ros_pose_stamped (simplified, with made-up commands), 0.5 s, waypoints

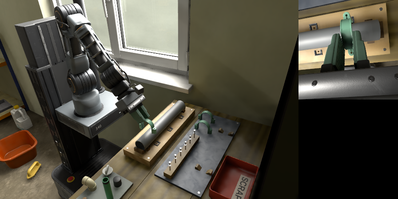R 499 -63 124, 64 4 -77, 5 -100 -1, 17. Base. Camera 961 -568 612, -55 66 -51, 79 61 -7
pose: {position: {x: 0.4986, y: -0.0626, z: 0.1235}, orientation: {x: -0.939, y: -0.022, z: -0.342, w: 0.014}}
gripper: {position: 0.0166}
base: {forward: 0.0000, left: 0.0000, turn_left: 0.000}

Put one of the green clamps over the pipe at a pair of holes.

pose: {position: {x: 0.5018, y: -0.0625, z: 0.0823}, orientation: {x: -0.938, y: -0.019, z: -0.345, w: 0.023}}
gripper: {position: 0.0100}
